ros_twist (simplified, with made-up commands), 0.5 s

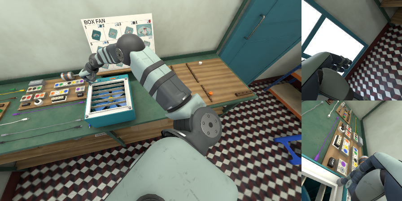R 689 -119 152, 11 8 -99, 81 58 13, 0, tips 17 37 67, 15 37 103, 5 36 63, -8 34 55. L 139 590 168, 0 0 -100, -63 -78 0, 81, tips 13 10 103, 18 -89 104, 3 -89 105, -11 -90 102. Base. Head -48 57. Camera 95 -49 640, 37 -40 -84, -74 -68 0

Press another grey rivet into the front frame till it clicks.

right_twist: {linear: {x: 0.001, y: 0.000, z: 0.053}, angular: {x: 0.00, y: 0.00, z: 0.00}}
right_gripper: {position: 0.000}
right_thumb: {thumb_x: 0.000, thumb_y: 0.000, thumb_z: 0.000}
right_index: {index_x: 0.000, index_y: 0.005, index_z: 0.001}
right_middle: {middle_x: 0.000, middle_y: 0.000, middle_z: 0.000}
right_ring: {ring_x: 0.000, ring_y: 0.000, ring_z: 0.000}
left_twist: {linear: {x: 0.003, y: -0.001, z: 0.000}, angular: {x: 0.00, y: 0.00, z: 0.00}}
left_gripper: {position: 0.081}
left_thumb: {thumb_x: 0.000, thumb_y: 0.000, thumb_z: 0.000}
left_index: {index_x: 0.000, index_y: 0.000, index_z: 0.000}
left_middle: {middle_x: 0.000, middle_y: 0.000, middle_z: 0.000}
left_ring: {ring_x: 0.000, ring_y: 0.000, ring_z: 0.000}
cmd_vel: {linear: {x: 0.000, y: 0.000}, angular: {z: 0.000}}
head: {pan: 0.00, tilt: 0.00}
